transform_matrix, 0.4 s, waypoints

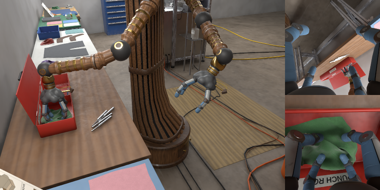R -288 -854 878, 8 -10 -99, 3 -99 10, 70, tips 0 -45 179, 45 1 179, 0 45 179, -45 0 179. L 407 -547 990, -44 -39 -81, 70 -72 -2, 160, tips 0 89 179, 90 0 179, 0 -90 179, -90 0 179. Base. Camera 643 -1505 1599, -41 76 -51, 89 46 -3
right matrix: 0.996 0.034 0.081 -0.288 0.042 -0.994 -0.097 -0.854 0.077 0.100 -0.992 0.878; gripper: 0.070; thumb: 0.000 -0.045 0.179; index: 0.045 0.001 0.179; middle: 0.000 0.045 0.179; ring: -0.045 0.000 0.179
left matrix: 0.571 0.695 -0.436 0.407 0.572 -0.719 -0.395 -0.547 -0.588 -0.024 -0.808 0.990; gripper: 0.160; thumb: 0.000 0.089 0.179; index: 0.090 0.000 0.179; middle: 0.000 -0.090 0.179; ring: -0.090 0.000 0.179
base: 0.000 0.000 0.000

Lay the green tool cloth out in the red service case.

right matrix: 0.996 0.034 0.081 -0.291 0.042 -0.994 -0.098 -0.851 0.077 0.101 -0.992 0.876; gripper: 0.071; index: 0.045 0.000 0.179
left matrix: 0.572 0.695 -0.436 0.407 0.572 -0.719 -0.395 -0.547 -0.588 -0.023 -0.808 0.990; gripper: 0.159; thumb: 0.000 0.090 0.179; index: 0.090 0.000 0.178; middle: 0.000 -0.089 0.178; ring: -0.090 0.000 0.178
